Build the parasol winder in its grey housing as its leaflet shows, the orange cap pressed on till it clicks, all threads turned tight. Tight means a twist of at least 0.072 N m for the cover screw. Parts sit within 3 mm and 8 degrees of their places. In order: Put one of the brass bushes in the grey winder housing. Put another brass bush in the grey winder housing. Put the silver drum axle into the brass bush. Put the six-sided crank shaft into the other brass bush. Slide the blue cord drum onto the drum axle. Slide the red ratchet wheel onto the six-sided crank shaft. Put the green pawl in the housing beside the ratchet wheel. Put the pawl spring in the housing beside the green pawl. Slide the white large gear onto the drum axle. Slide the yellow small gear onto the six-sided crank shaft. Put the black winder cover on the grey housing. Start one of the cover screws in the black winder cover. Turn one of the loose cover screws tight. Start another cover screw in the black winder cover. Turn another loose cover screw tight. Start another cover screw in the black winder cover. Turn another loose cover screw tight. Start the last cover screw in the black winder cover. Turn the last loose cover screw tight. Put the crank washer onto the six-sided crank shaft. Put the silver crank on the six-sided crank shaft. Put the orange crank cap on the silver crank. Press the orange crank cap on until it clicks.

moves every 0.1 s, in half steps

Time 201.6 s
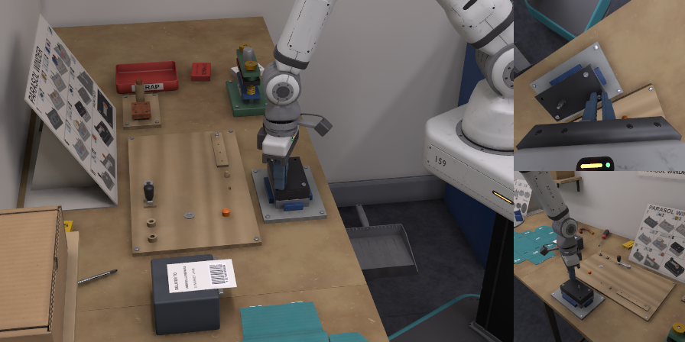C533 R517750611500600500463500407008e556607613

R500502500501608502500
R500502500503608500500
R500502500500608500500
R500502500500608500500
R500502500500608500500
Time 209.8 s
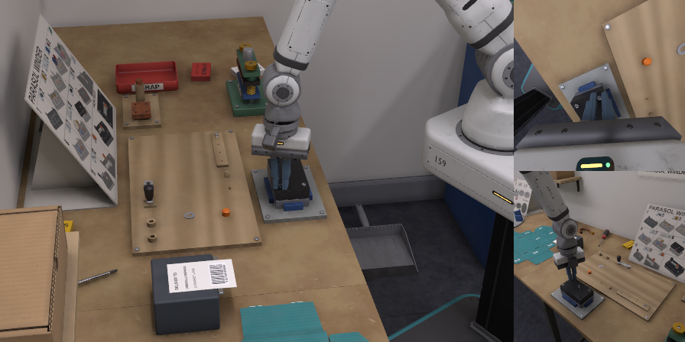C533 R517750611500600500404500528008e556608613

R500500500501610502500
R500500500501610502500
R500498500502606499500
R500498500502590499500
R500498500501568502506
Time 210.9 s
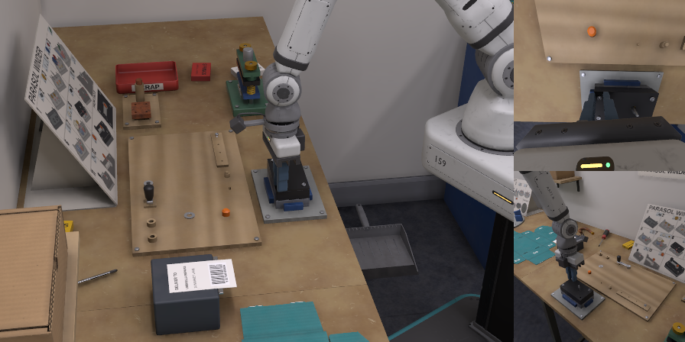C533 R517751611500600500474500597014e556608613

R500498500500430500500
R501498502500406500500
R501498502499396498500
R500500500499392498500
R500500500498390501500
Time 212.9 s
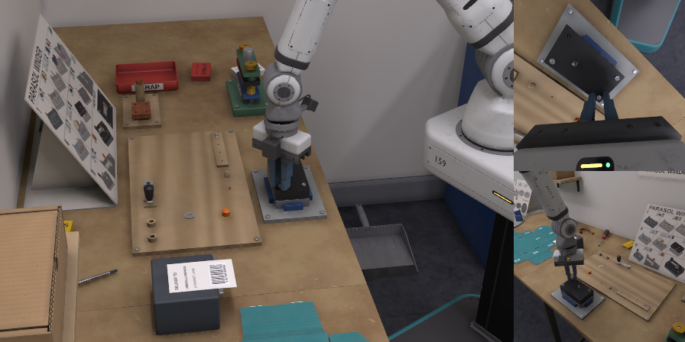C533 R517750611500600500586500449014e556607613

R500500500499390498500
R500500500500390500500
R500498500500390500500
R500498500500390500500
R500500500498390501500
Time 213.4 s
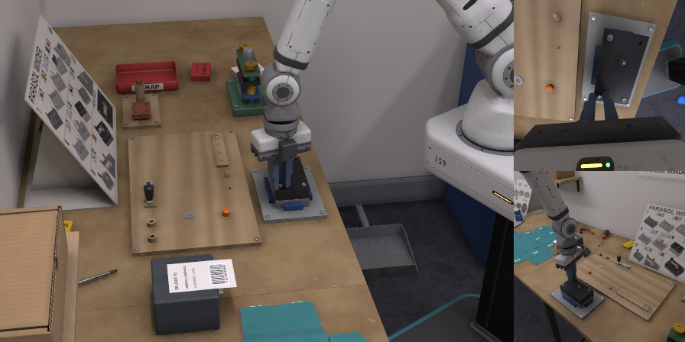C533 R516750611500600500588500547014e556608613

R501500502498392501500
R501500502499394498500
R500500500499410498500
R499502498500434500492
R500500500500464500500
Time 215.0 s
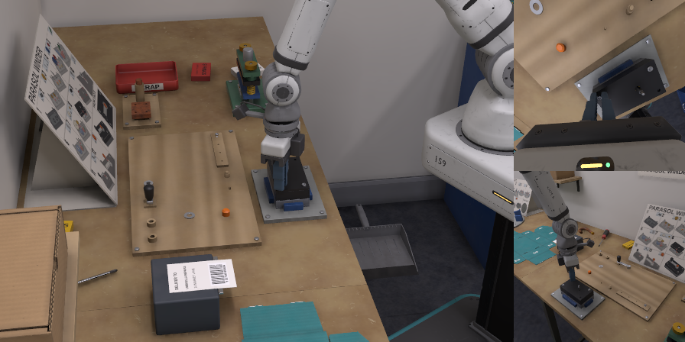C533 R517750611500600500540500592008e556608613

R500500500501604502500
R500500500500610500500
R500500500500610500500
R500500500500610500500
R500500500500610500500
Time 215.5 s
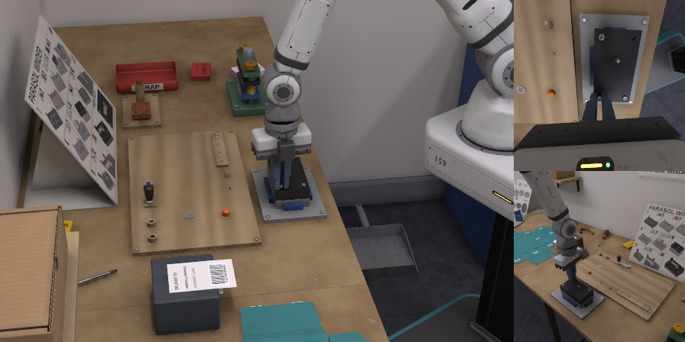C533 R517750611500600500599500516008e556608613

R500500500502610499500
R500500500502610499500
R500500500501610502500
R500500500501610502500
R500500500500610500500
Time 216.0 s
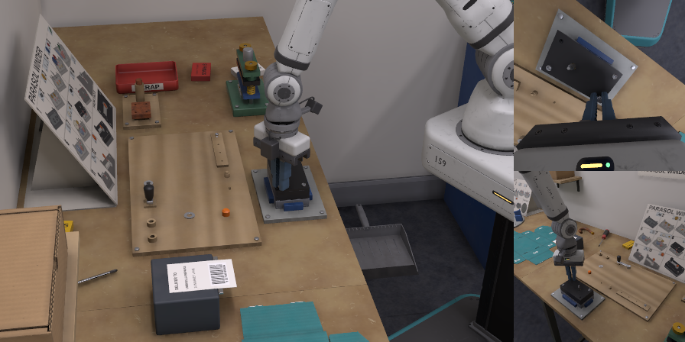C533 R517750611500600500565500424008e556608613

R500500500500610500500
R500500500500610500500
R498500501500610500500
R498500501500610500500
R498500501500610500500
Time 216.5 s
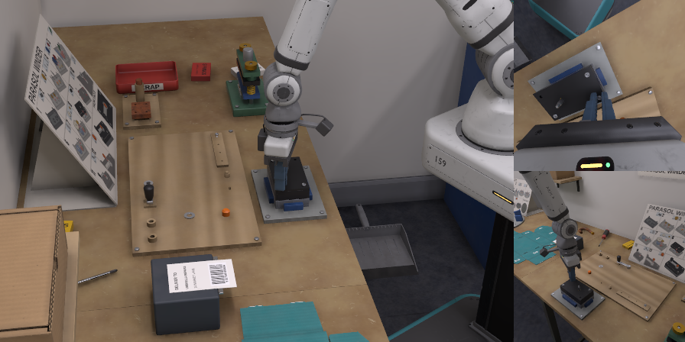C533 R517750611500600500469500405008e556608613

R500500500502610499500
R500500500502610499500
R500500500501610502500
R500500500501610502500
R500500500500610500500
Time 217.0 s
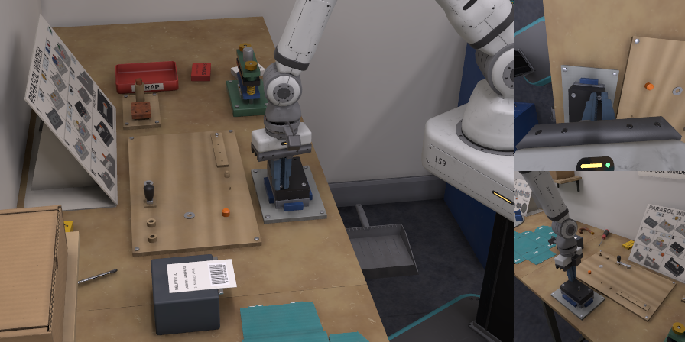C533 R517750611500600500403500477008e556608613

R500500500500610500500
R500500500502610499500
R501500502502610499500
R501500502501610502500
R500500500501606502500
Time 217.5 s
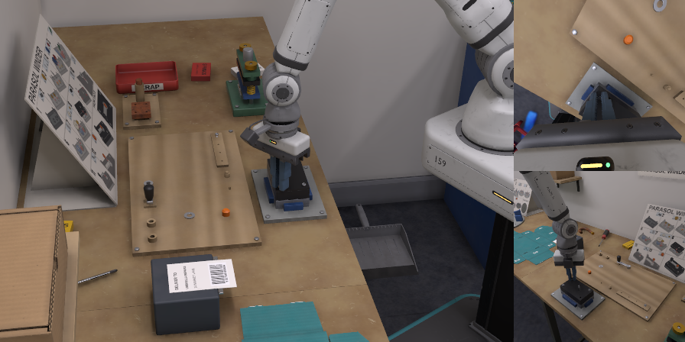C533 R517750611500600500430500572008e556608613

R500500500500588500500
R500500500500566500506
R500500500500538500500
hold
hold
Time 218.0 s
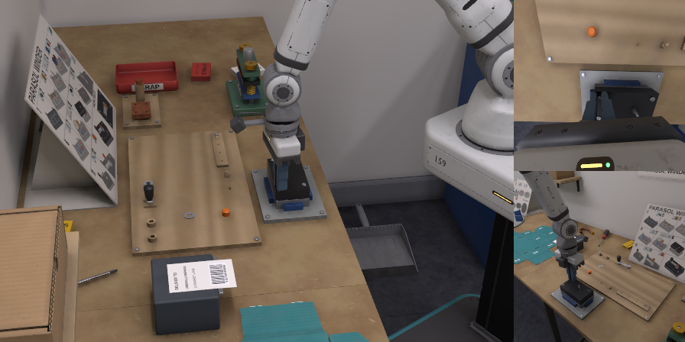C533 R517750611500600500474500597008e556608613

hold
hold
hold
hold
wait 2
R500498500500466500500
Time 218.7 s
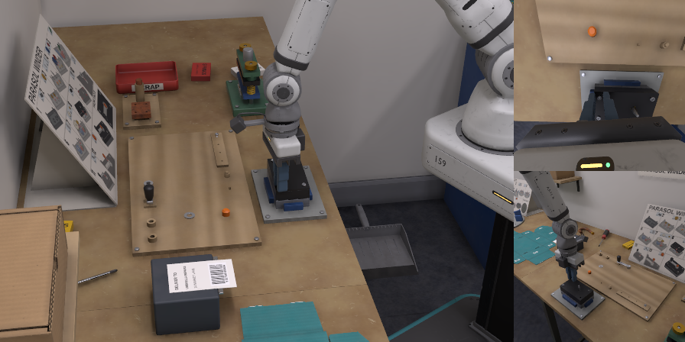C533 R517751611500600500474500597014e556608613

R500498500500430500500
R500498500500408500500
R500498500500396500500
R500500500500390500500
R500500500499390498500
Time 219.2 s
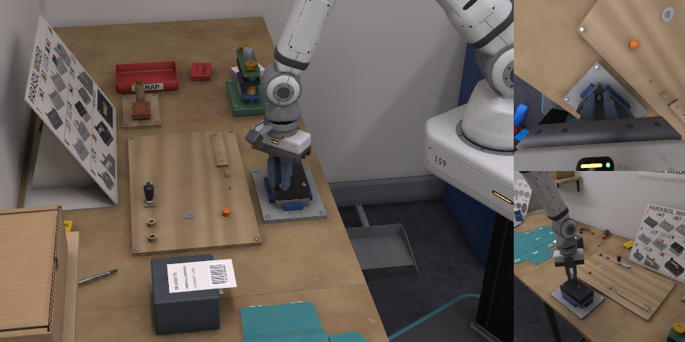C533 R517750611500600500411500545014e556608613

R501500502499390498500
R501500502498390501500
R500500500498390501500
R500498500500392500500
R500498500500390500500
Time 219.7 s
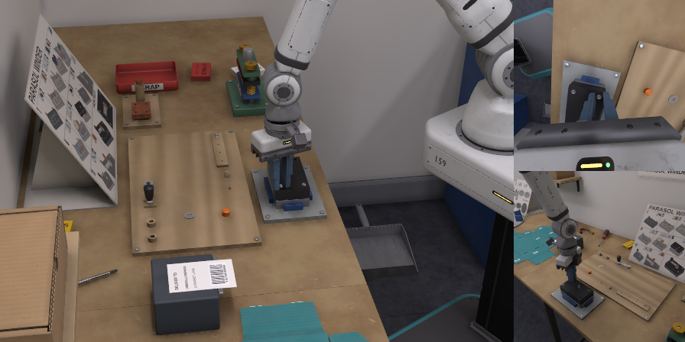C533 R517750611500600500415500447014e556608613

R500500500499390498500
R500500500499390498500
R500500500500390500500
R502498499500390500500
R502500499500390500500
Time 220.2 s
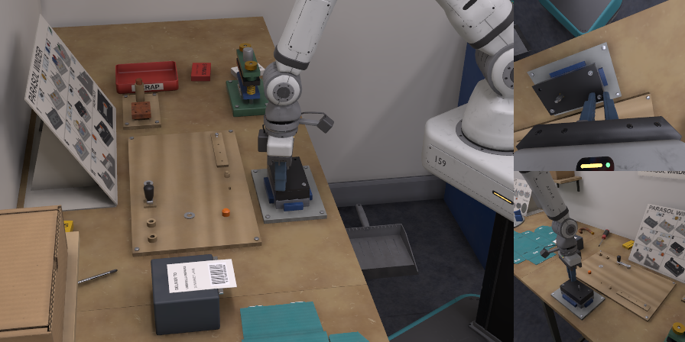C533 R517750611500600500501500400014e556608613

R500500500500390500500
R500500500499390498500
R500498500499390498500
R498500501498390501500
R500500500498390501500
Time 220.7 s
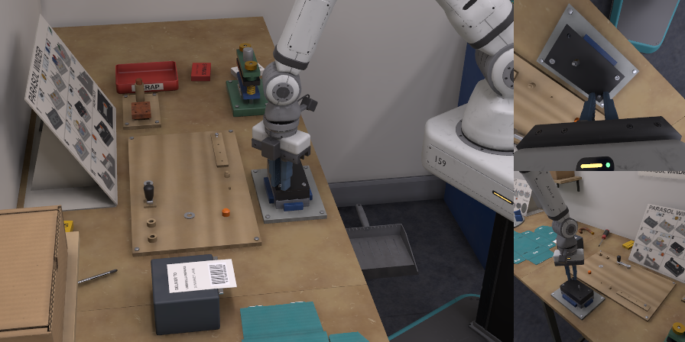C533 R517750611500600500586500449014e556608613

R501500502500390500500
R500500500500390500500
R500500500500392500500
R500498500500390500500
R500498500500390500500
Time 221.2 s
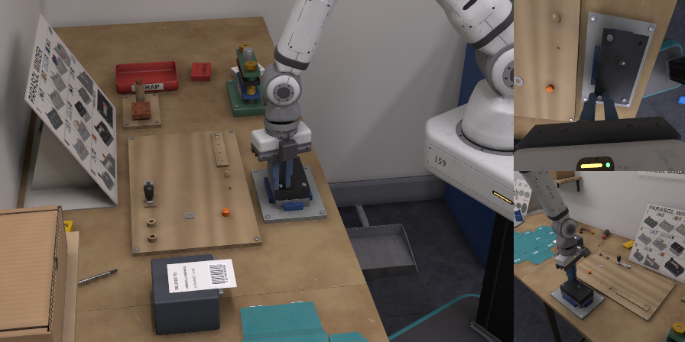C533 R517750611500600500588500547014e556608613

R500500500499390498500
R500502500499394498500
R500500500498410501500
R500500500498434501492
R501500502500464500500
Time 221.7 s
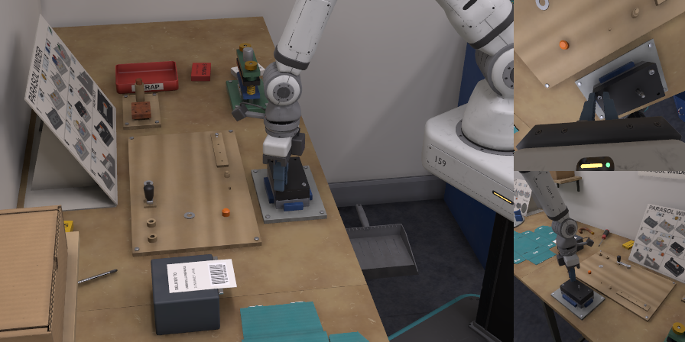C533 R517750611500600500521500598014e556608613

hold
R500500500500498500500
hold
hold
R500500500500500500497
R500500500500500500497
R500500500500500500497
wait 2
R500500500500534500500
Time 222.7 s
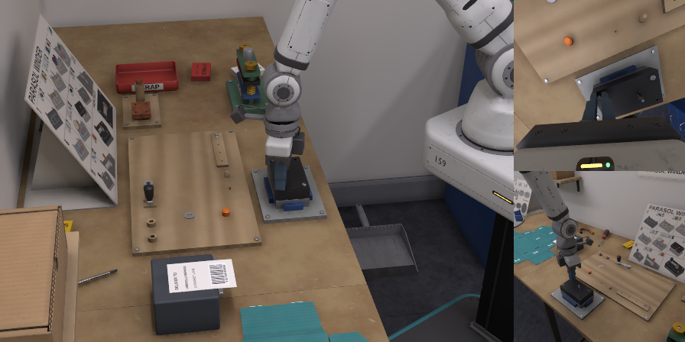C533 R517750611500600500519500598008e556608613

R500500500500570500500
R500500500500594500500
R500500500500604500500
R500500500500608500500
R500500500502610499500
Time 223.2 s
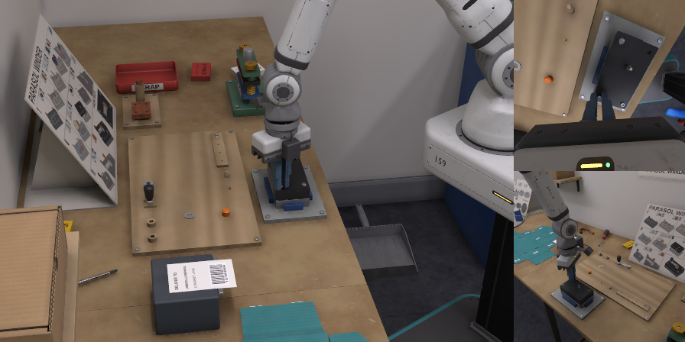C533 R517750611500600500589500545008e556608613

R500500500502610499500
R500500500501610502500
R500500500501610502500
R500500500500610500500
R500500500500610500500
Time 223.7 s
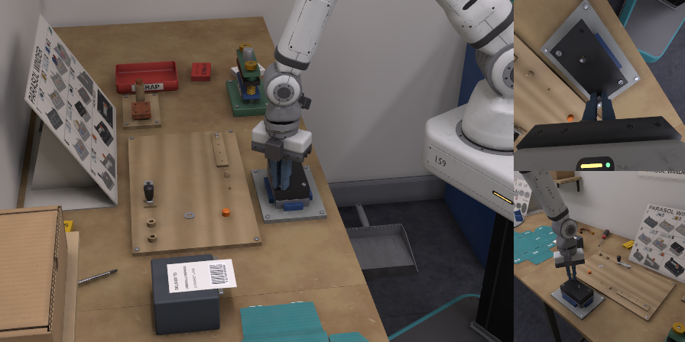C533 R517750611500600500585500447008e556608613

R500500500502610499500
R500500500502610499500
R500500500500610500500
R500500500501610502500
R500500500501610502500
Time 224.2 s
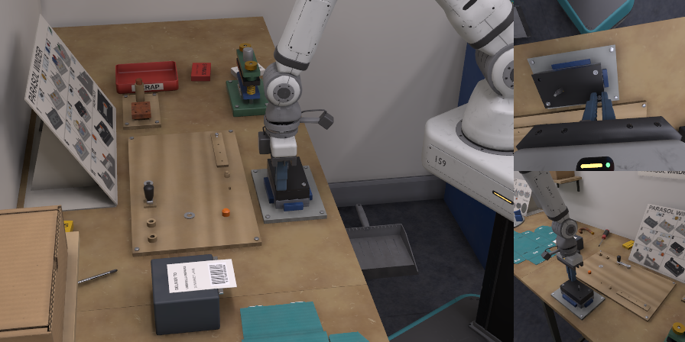C533 R517750611500600500499500400008e556608613

R500500500500610500500
R500500500500610500500
R500500500500610500500
R500500500500610500500
R500500500500610500500
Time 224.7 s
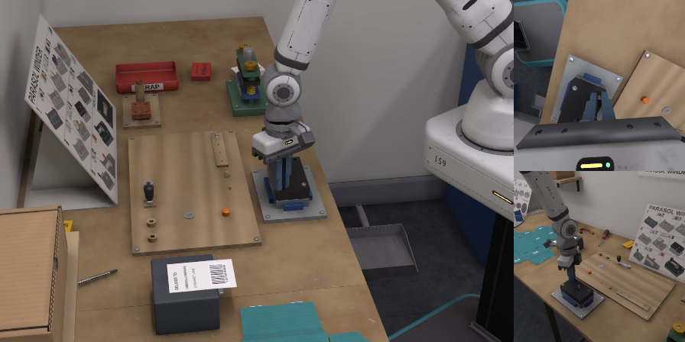C533 R517750611500600500414500449008e556608613

R500500500502610499500
R500500500502610499500
R500500500501610502500
R500500500501610502500
R500500500500610500500
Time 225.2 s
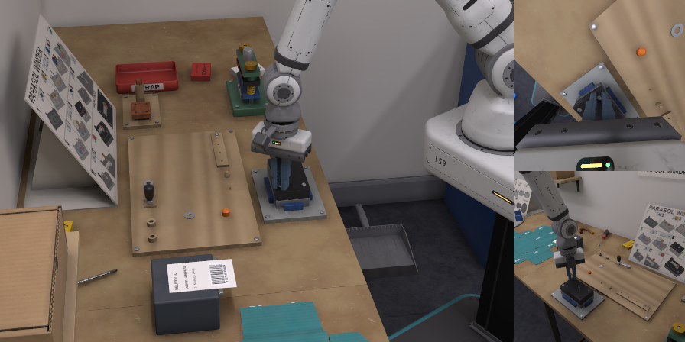C533 R517750611500600500412500547008e556608613

R500500500500610500500
R500498500502606499500
R500498500502588499500
R500500500501566502506
R500498500501538502500
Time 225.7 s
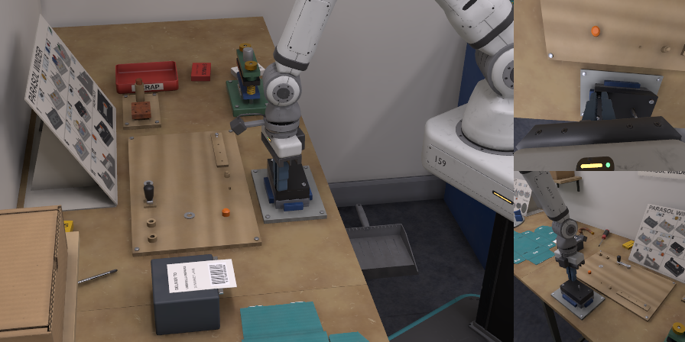C533 R517750611500600500472500596008e556608613

hold
R500500500
hold
hold
hold
R501498502500466500500
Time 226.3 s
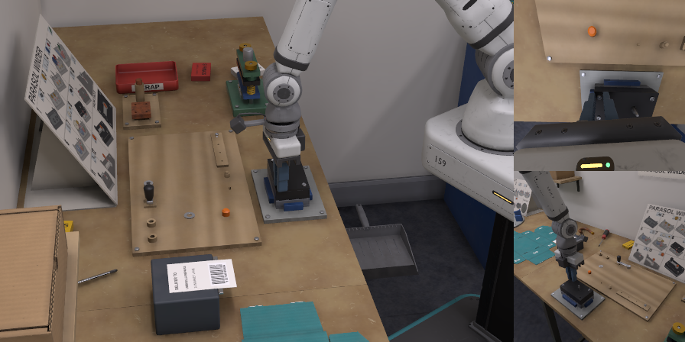C533 R517750611500600500471500596014e556608613

R500498500499430498500
R500498500499408498500
R500500500498398501500
R500500500498394501500
R500500500500392500500
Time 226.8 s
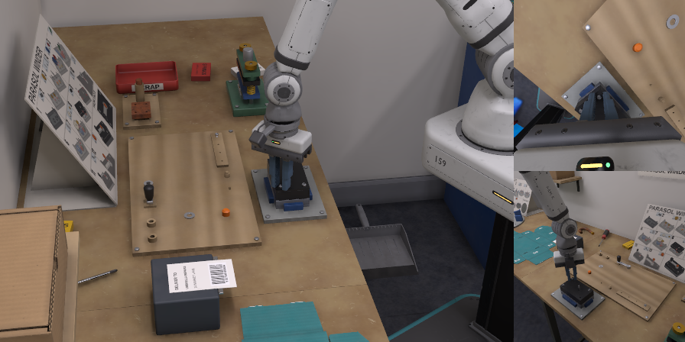C533 R517750611500600500407500537014e556608613

R500500500500392500500
R500500500499392498500
R500500500499392498500
R500500500500392500500
R500500500500392500500
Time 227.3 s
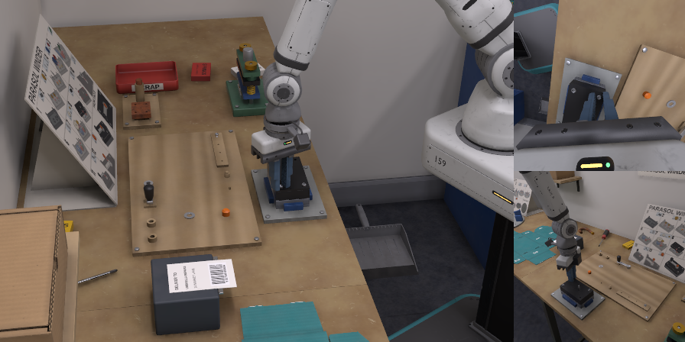C533 R517750611500600500419500441014e556608613

R500498500499392498500
R500500500499392498500
R500500500498392501500
R501500502498392501500
R501500502500392500500
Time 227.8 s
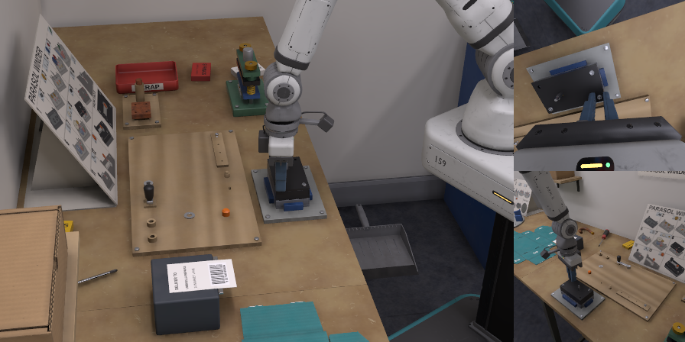C533 R517750611500600500506500400014e556608613

R500500500500392500500
R500500497500392500500
R500500500500392500500
R500500500500392500500
R500500500499392498500
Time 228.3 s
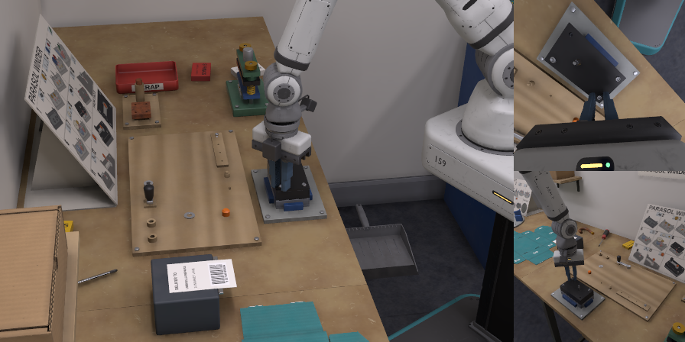C533 R517751611500600500588500452014e556608613

R500500500499392498500
R500500500500392500500
R500500500500394500500
R500500500500412500500
R500500500498434501486
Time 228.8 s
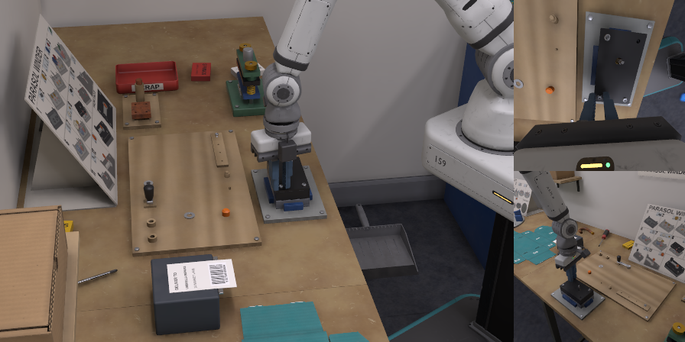C533 R517751611500600500592500540014e556608613

R501500502500464500500
R501500502500488500500
hold
hold
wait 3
R500500500500534500500
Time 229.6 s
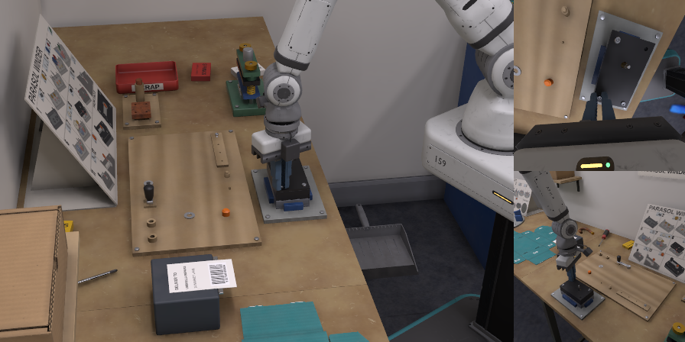C533 R517751611500600500587500549008e556608613

R500500500500568500500
R500500500500590500500
R500500500500602500500
R500500500502608499500
R500500500502608499500
